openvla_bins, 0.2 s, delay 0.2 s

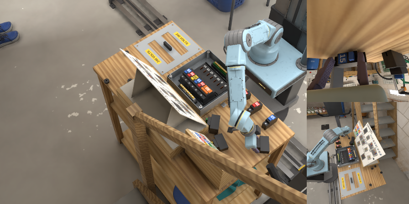R 463 167 1752, 54 50 67, 11 -84 53, 54. Base. Camera 1613, -6 -54 -84

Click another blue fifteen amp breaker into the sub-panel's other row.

127 128 128 127 129 127 50 128 128 128
